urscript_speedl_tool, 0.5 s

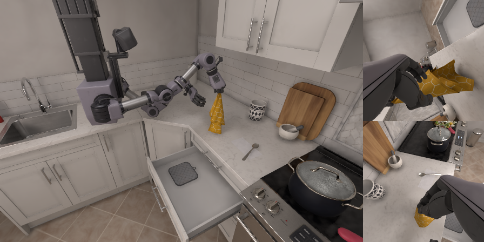R 242 425 1043, 23 78 59, 42 46 -78, 0, tips 14 42 125, 21 49 125, 5 52 126, -11 47 121, -28 48 109. L 144 562 1130, 87 44 -21, 26 -6 96, 39, tips 15 -20 124, 23 -74 125, 5 -74 125, -13 -74 122, -34 -75 110. Base. Camera 1052, -1 53 85, 100 3 0

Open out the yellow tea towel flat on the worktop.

speedl(in_tool([-0.019, 0.007, -0.014, 0.03, 0.09, 0.38]), a=5) # right
rq_move(255) # right
set_thumb([0.000, 0.000, 0.000]) # right
set_index([0.000, 0.000, 0.000]) # right
set_middle([0.000, 0.000, 0.000]) # right
set_ring([0.000, 0.000, 0.000]) # right
set_little([0.000, 0.000, 0.000]) # right
speedl(in_tool([0.009, 0.000, -0.018, 0.07, 0.03, -0.08]), a=5) # left
rq_move(152) # left
set_thumb([0.000, 0.000, 0.000]) # left
set_index([0.000, 0.000, 0.000]) # left
set_middle([0.000, 0.000, 0.000]) # left
set_ring([0.000, 0.000, 0.000]) # left
set_little([0.000, 0.000, 0.000]) # left
set_base([0.000, 0.000, 0.000])
